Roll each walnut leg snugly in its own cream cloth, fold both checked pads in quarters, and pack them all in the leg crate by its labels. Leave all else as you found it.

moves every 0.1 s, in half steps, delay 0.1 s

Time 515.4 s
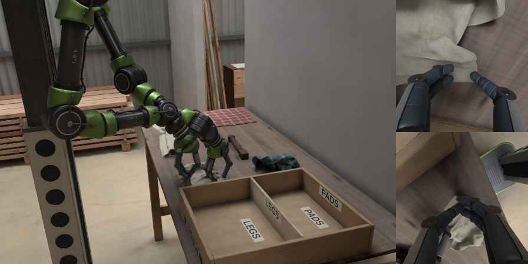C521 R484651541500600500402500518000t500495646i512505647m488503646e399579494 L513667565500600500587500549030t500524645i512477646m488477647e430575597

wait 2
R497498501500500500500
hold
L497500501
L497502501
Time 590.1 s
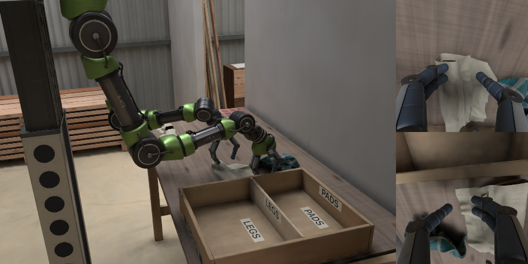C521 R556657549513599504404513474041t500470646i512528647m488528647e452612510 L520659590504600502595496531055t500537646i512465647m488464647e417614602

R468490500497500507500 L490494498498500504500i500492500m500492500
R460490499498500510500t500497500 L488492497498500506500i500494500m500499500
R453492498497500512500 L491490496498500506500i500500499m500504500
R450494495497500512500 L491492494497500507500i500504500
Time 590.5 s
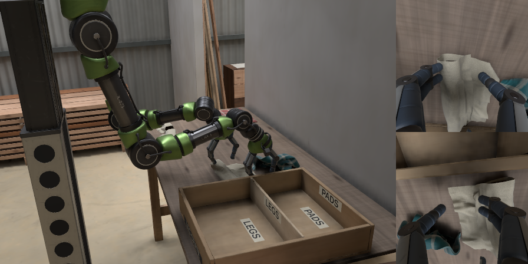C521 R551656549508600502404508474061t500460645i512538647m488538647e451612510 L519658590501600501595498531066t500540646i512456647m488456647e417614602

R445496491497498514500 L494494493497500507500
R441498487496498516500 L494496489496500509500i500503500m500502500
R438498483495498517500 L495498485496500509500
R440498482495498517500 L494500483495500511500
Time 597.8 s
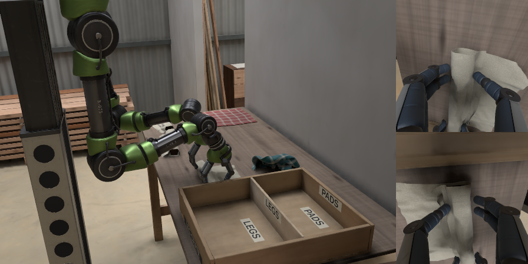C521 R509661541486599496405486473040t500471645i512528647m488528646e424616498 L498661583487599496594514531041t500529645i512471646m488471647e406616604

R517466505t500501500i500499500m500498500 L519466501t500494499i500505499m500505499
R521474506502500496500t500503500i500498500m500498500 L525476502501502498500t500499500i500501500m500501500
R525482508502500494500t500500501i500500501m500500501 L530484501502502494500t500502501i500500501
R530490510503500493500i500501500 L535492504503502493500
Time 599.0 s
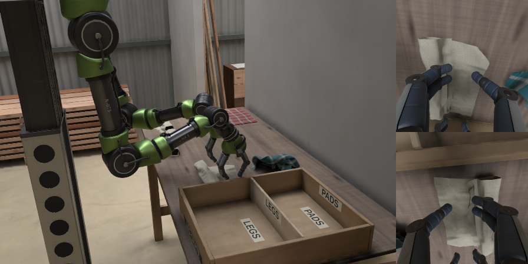C521 R526655546496600499403496474036t500473646i512526647m488526647e434616504 L516655584496600499596504528036t500527646i512473647m488474647e418614601

R527522509500502496500 L531524504
R523526507502502496500 L525524502500502496500
R517524505 L521524502502502496500
R512520503502500496500 L513520501
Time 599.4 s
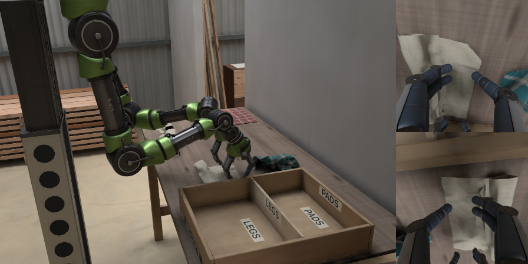C521 R530659547498600500403498475036t500473646i512526647m488526647e437615505 L521659585499600499596502527036t500527646i512473647m488474647e421613601

R508514501 L510514502
R504508502
L502502501
hold
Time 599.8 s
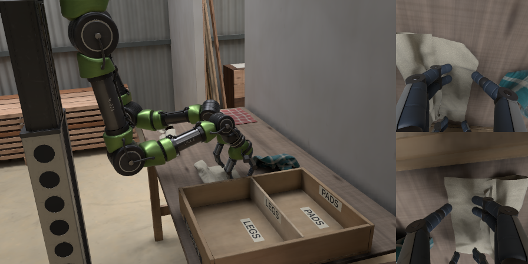C521 R532661547500600500403500475036t500473646i512526647m488526647e438615505 L523662585499600500597501526036t500527646i512473647m488474647e423612600

L498500499
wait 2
R498504499 L498502499
R499508497 L498508499
R497514497 L496514498
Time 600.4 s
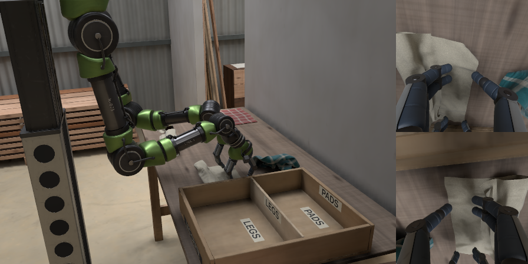C521 R532662547500600500403500475036t500473646i512526647m488526647e438615505 L523662585499600500597501526036t500527646i512473647m488474647e423612600

R498518495 L496518498
R498520495 L496520500
R498520495 L496520498
R499518497 L498516499
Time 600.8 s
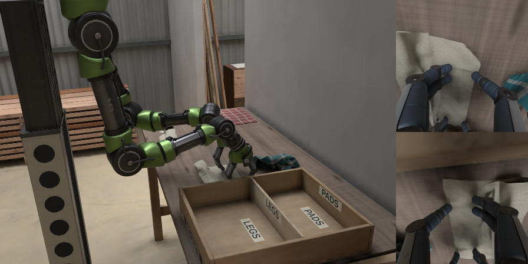C521 R532665547500600500403500475036t500473646i512526647m488526647e437615505 L523665585499600500597501526036t500527646i512473647m488474647e422612600

R499514497 L498514499
hold
hold
R498500499
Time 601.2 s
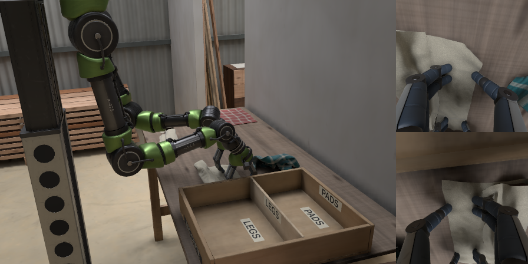C521 R532667546500600500403500475036t500473646i512526647m488526647e437615505 L523667585500600500597500526036t500526646i512473647m488474647e422613600

Lt500501500
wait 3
R498502499 L497502501
Lt500501500
L497504501
Rm500500499
R498504499
hold
Rt500500499 Li500501500
hold
Ri500499500m500500501
hold
Rt500501500i500499500m500499500
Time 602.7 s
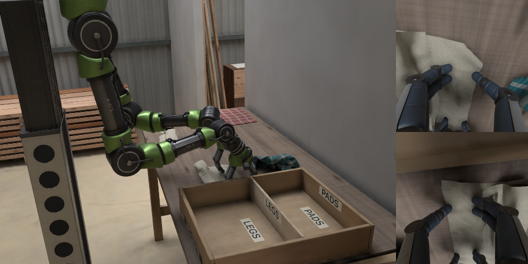C521 R532668546500600500403500475036t500473645i512526646m488525646e437615505 L523668585500600500597500526036t500527645i512474647m488474646e422613600

R499502502t500505499i500496499m500497499 Lt500497500i500504500m500504500
Rt500506499i500495499m500496499 L498504499t500496500i500505500m500505500
Lt500496500i500505500
Rt500503500i500496500m500497500 L498502499t500496500i500505500m500505500
Rt500503500m500497500 Lt500496500i500505500m500504500
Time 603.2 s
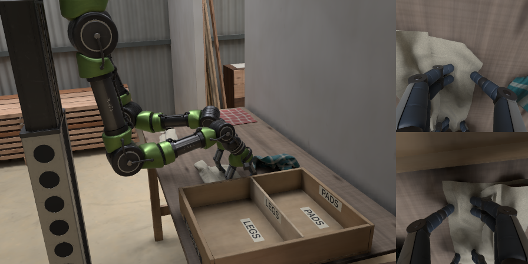C521 R532668546500600500403500475027t500478644i512522645m488522645e437615505 L523668585500600500597500526029t500524645i512478646m488478646e422613600

R497502501t500503500i500497500m500497500 Lt500496500i500505500m500504500
Rt500503500i500497500m500497500 Lt500496500i500505500m500504500
Ri500496500m500497500 L498504499t500496500i500505500m500504500
Rt500502500m500497500 Lt500496500i500505500m500504500
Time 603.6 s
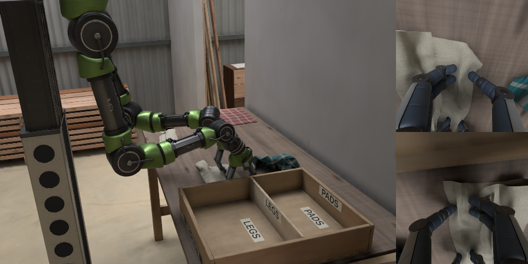C521 R532668546500600500403500475021t500481644i512519645m488519645e437615505 L523668585500600500597500526020t500519645i512483646m488483646e422613600

Rt500502500i500497500 Lt500496500i500505500m500504500
Rt500503500i500497500m500498500 Li500504500m500504500
Rm500498500 L497502501t500497500i500504500m500504500
Rt500502500i500497500m500498500 Lt500497500i500504500m500504500
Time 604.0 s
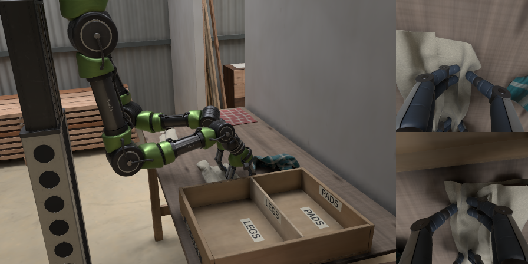C521 R532668546500600500403500475015t500484644i512516645m488516645e437615505 L523668584500600500597500526010t500515645i512488646m488487646e422612600

Rt500502500m500497500 Lt500497500i500504500m500504500
R498502499i500498500 L497504501t500497501i500504501m500504501
Rt500502500i500498500m500498500 Lt500497501i500504501m500504501
Rt500502500i500498500m500498500 Lt500496500i500505500m500504500
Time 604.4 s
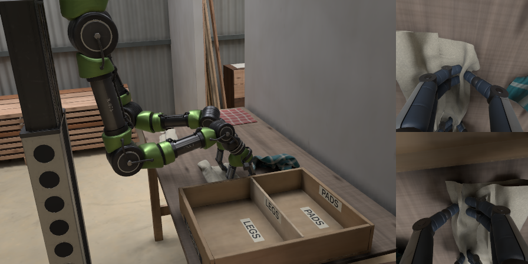C521 R532668546500600500403500475010t500486644i512514645m488513645e437615505 L523668585500600500597500526002t500511645i512492646m488492646e422613600

Ri500498500 L498504499t500495500i500506500m500506500
Rt500502500i500498500m500498500 Lt500495500i500506500m500506500
R500504500i500498500 Lt500499500i500502500m500503500
Ri500498500m500498500 L497504501t500495498i500505498m500505498
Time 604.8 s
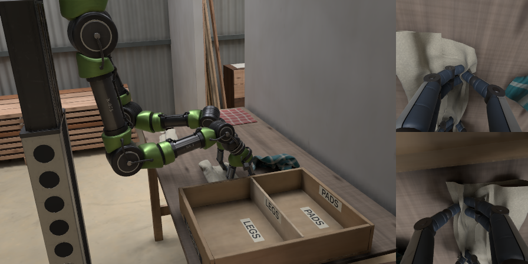C521 R532668546500600500403500475006t500488643i512512645m488511645e437615505 L523667585500600500597500526000t500509646i512496648m488496648e422612600

R500502500t500501500i500498500 Lt500491496i500508496m500508496
Rt500501500i500498500
Rt500501500m500499500 L500502500m500507497
R497502501t500501500 L498502499
Rt500501500i500499500m500499500 L498504499
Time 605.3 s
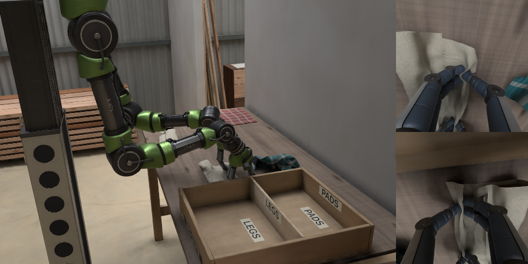C521 R532668546500600500403500475002t500490643i512509645m488509645e437615505 L523667585500600500597500526000t500509646i512497647m488496647e422613600

L499504497
R497502501t500501500i500499500m500499500
R497502503 L499502497
Ri500499500
Rt500501500m500499500 L499504497
R497504501i500499500
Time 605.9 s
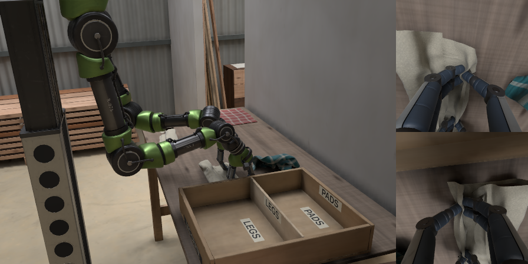C521 R532668547500600500403500475000t500491643i512508645m488508645e437615505 L523667584500600500597500526000t500509646i512497647m488496647e422612600

hold
Rm500499500
Ri500499500
Rt500501500
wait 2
R497502501 L498502499
Ri500498500m500499500 L500502500
R497500501
R497498501t500501500 L501500498
R498496499 L503496499
R498492499t500502500m500498500 L503494499
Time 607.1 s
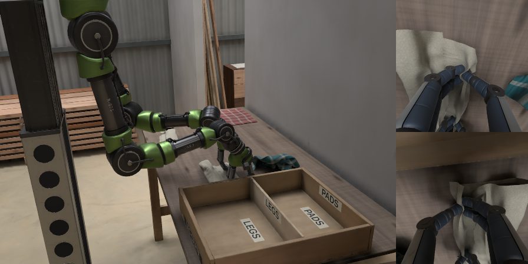C521 R532668547500600500403500475000t500492643i512507645m488508645e437615505 L523667584499600500597500526000t500509646i512497647m488496647e423612600

R498490499501500498500 L500490500501500498500
R497486501i500498500 L498488499
R496484500502500496500t500502499m500498499 L496484500500500496500
R494480500500500496500 L494482500500500496500
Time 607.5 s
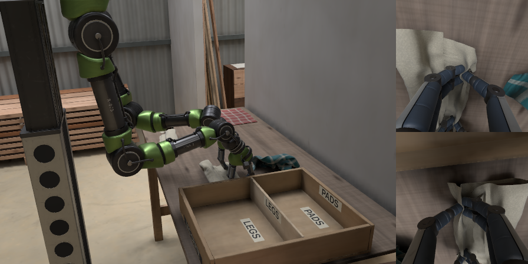C521 R532667547500600500403500475000t500492644i512507645m488507645e437615505 L524666584500600500597500526000t500509646i512497647m488496647e423612600

R490478498500500494500i500498499m500497499 L490478498500500494500
R488474497500500494500 L488474497502500494500
R484474496502500494500 L484472498503500493500
R483472495502500494500 L480470496503500493500
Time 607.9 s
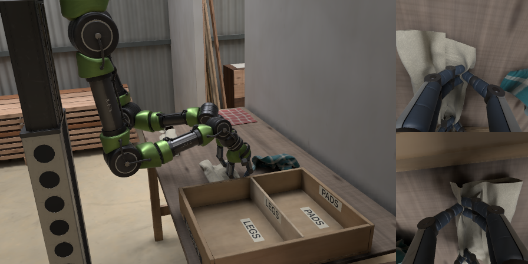C521 R531663547503600501403503475000t500493643i512506645m488507645e435616504 L523663584503600501596497526000t500509646i512497647m488496647e421613600

R481470494503500493500 L477470497501500492500
R478470495501500492500 L476470496501500492500
R476470495502500490500 L474472496501500492500
R477472493502500490500 L473472493503500493500
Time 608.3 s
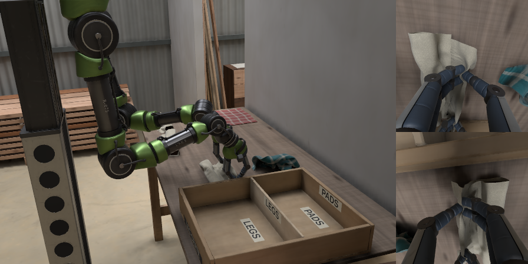C521 R528659546507600502403508475000t500492643i512506645m488507645e430616502 L520658583507600502596492526000t500509646i512497647m488496647e416614601

R477474493502500490500 L472474495503500493500
R477476493503500493500 L472476495503500493500
R476480495502500494500 L474480496501500492500
R478482495502500494500 L474482494501500492500
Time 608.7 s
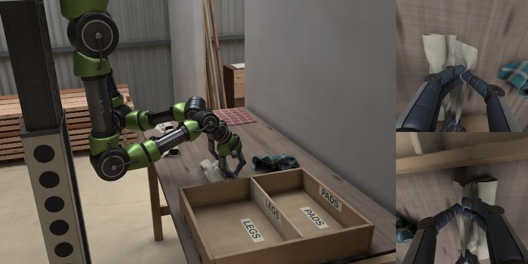C521 R525654545513599503404513476000t500492643i512506645m488507645e425616499 L516654582512599503596488526000t500509646i512497647m488496647e411615602

R480486496500500494500 L478488495
R483488495 L480490496502500496500
R486492497 L486494498
R490496498501500498500 L488496497501500498500
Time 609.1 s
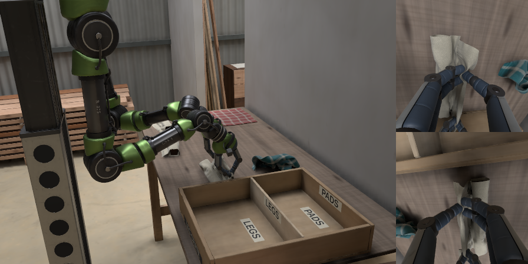C521 R522652544516599504404516476000t500492643i512506645m488507645e421616497 L512651582516599504595484526000t500509646i512497647m488496647e407616603

R494496500
hold
hold
hold
